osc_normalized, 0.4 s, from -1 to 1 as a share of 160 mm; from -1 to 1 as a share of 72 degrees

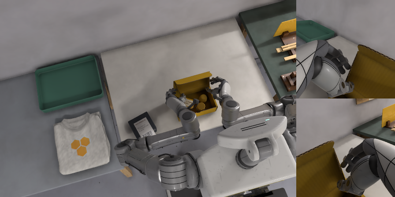R 499 -89 176, 57 44 -69, 62 -78 2, 28, tips 15 29 134, 26 75 135, 7 72 135, -11 44 71. L 500 82 178, 58 -44 -69, -62 -78 -2, 28, tips 15 -28 134, 26 -73 134, 7 -72 135, -11 -44 71. Base. Camera -37 299 1561, 37 -4 -93, -26 -96 -6

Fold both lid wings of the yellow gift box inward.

[-0.005, -0.022, 0.001, 0.000, 0.000, 0.000, 0.51, 0.000, 0.000, 0.000, 0.000, -0.014, 0.003, 0.000, 0.000, 0.000, 0.000, 0.000, 0.006, -0.010, 0.021, -0.002, 0.000, 0.000, 0.000, 0.53, 0.000, 0.000, 0.000, 0.000, 0.000, 0.000, 0.000, 0.000, 0.000, 0.000, 0.000, 0.000, 0.000, 0.000, 0.000]
